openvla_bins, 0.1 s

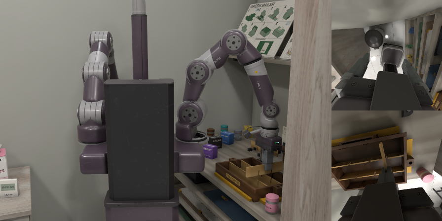R 381 210 1342, 0 97 23, 37 21 -91, 3. L -254 86 1758, 1 98 22, 100 -1 2, 94. Base. Camera 605, -1 -97 -22

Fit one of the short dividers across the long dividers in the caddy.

128 128 128 128 129 128 0 128 128 128 128 128 128 255 128 128 128
